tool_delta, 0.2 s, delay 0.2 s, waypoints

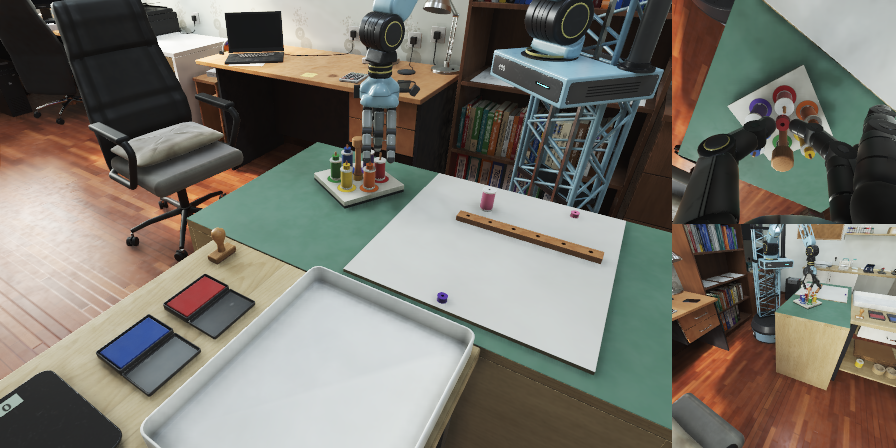R 105 470 1106, 0 100 0, -5 0 -100, 17, tips 0 -23 176, 30 114 166, 0 17 177, -30 111 167. Base. Camera 1390, -1 56 83, 100 2 0

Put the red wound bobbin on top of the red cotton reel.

R502500500500500500485t500502500i500503497m500497499r500500500 B500500501
